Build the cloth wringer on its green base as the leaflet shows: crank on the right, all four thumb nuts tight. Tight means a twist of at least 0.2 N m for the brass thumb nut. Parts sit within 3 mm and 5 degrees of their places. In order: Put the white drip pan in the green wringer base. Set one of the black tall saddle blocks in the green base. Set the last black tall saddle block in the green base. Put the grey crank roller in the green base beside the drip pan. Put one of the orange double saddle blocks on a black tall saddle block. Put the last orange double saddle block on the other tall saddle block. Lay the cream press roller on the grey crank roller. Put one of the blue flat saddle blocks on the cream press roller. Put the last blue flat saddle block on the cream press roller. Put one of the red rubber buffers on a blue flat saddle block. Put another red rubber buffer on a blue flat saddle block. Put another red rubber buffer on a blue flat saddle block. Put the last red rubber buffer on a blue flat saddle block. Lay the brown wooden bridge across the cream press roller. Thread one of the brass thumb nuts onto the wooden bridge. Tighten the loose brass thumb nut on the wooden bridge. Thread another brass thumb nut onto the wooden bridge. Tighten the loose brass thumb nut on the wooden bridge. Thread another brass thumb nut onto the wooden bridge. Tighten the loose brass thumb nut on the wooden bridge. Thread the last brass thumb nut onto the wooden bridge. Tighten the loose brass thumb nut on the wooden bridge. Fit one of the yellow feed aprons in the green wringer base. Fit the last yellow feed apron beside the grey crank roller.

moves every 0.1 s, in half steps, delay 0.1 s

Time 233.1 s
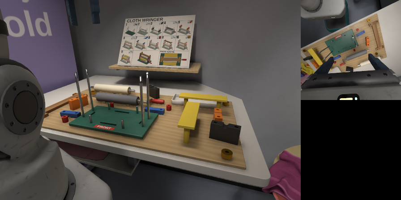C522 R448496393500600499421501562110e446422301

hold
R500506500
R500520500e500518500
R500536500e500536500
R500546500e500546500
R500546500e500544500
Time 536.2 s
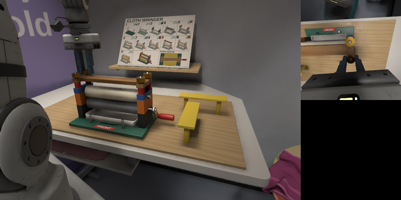C522 R442535398501600499408501539024e445436315

R498500499500618500500
R498500499500616500500
R498500499502616501500
R498500501502618499500
R499500502502618499500
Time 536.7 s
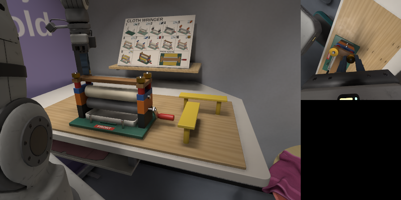C522 R442536398501600499489501599024e445436315

R500500500502616501500
R500500500502598501500
R500500500500576500500
R500500500500542500500
R500500500500516500500
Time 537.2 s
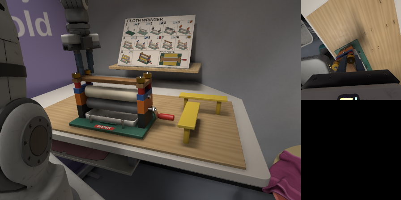C522 R442536398501600499572500569025e445436315

hold
hold
R500500500502502501515
R500500500502502501510
R500500500500500500500
hold
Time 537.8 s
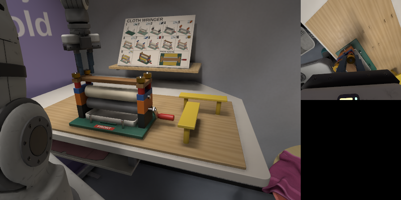C522 R442536398501600499577500564030e445436315

R500496500
R501486498
R501474498
R502458501
R506448502501500498523
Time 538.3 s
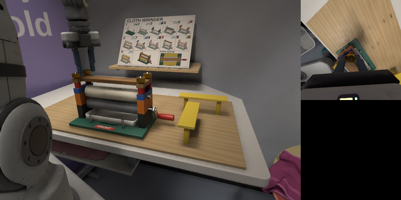C522 R442533398501600499577500564035e445436314

R521460499499498496500
R542484499498496493500
R572508500497492489500
R595522500497488487500
R612530501496486482500
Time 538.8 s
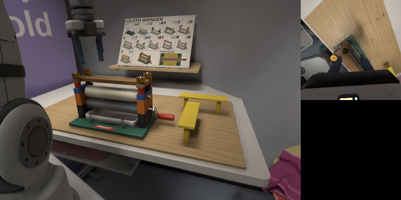C522 R450526398506600498575497567058e446436312

R620534501497484481500
R624534502497484481500
R624532500497484481500
R624532500497484479500
R624532500499484479500
